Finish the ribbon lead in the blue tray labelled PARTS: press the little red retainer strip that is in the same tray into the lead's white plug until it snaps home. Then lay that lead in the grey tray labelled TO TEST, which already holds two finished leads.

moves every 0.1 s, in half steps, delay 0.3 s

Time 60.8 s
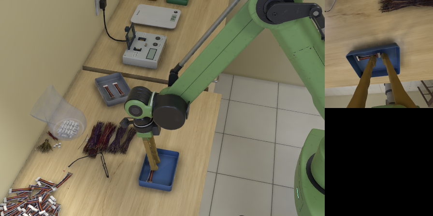C543 R506791490521597489521507598017e577624479

R502498499
hold
hold
hold
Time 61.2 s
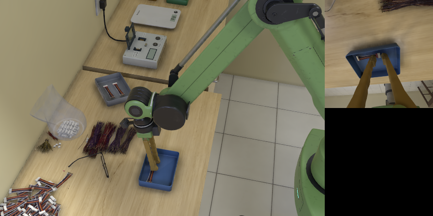C543 R506791490521597489521507598017e577624479

hold
hold
R501500502
hold
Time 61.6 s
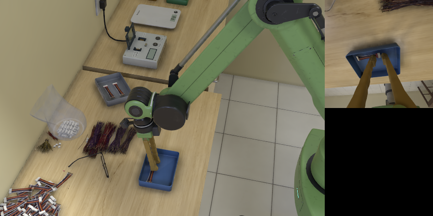C543 R506791490521597489521507598017e577624479

R501502502
R502504499500498500483
hold
hold
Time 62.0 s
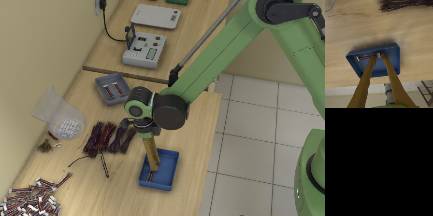C543 R506791490521597489521507598017e577624479

hold
hold
hold
hold
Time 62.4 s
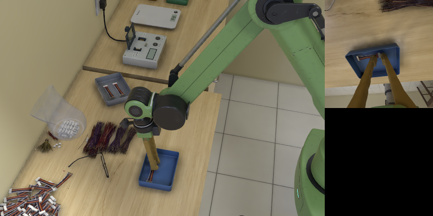C543 R506791490521597489520507598011e576624479

hold
hold
hold
hold
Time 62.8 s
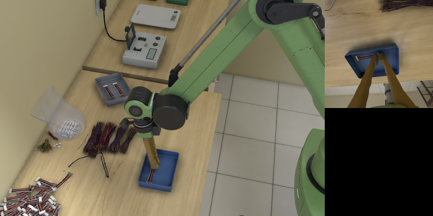C543 R506791490521597489520507598003e577624479

hold
hold
hold
hold
